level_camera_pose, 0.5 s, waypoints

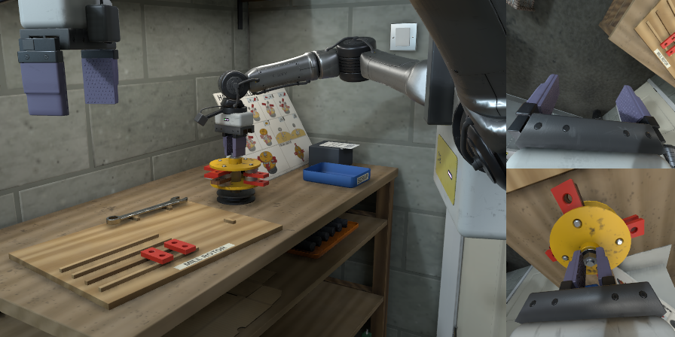R -51 271 1336, 1 100 0, -73 0 68, 20. L -188 52 553, 0 100 0, 21 0 98, 94. Base. Camera 404, 0 23 97, 100 1 0
R487568584501600500427500568020 L453513388500600500521500598094 B500500500

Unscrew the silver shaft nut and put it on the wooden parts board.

R487568584501600500419500559000
